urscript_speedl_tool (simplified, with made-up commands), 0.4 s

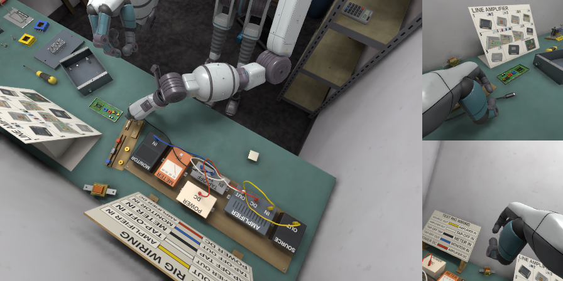R -211 417 362, 4 73 -68, -36 -63 -69, 5, tips 24 40 133, 26 77 135, 9 54 93. L -292 815 415, -34 90 28, 73 6 68, 5, tips 24 -40 133, 26 -77 135, 9 -54 93. Base. Camera 1650, 2 94 33, 100 -3 0

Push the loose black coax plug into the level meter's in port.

right: speedl(in_tool([0.000, 0.000, 0.000, 0.00, 0.00, 0.00]), a=5)
right: rq_move(244)
right: set_thumb([0.000, 0.000, 0.000])
right: set_index([0.000, 0.000, 0.000])
right: set_middle([0.000, 0.000, 0.000])
left: speedl(in_tool([0.015, -0.009, 0.015, -0.01, 0.03, -0.04]), a=5)
left: rq_move(245)
left: set_thumb([0.000, 0.000, 0.000])
left: set_index([0.000, 0.000, 0.000])
left: set_middle([0.000, 0.000, 0.000])
set_base([0.000, 0.000, 0.000])
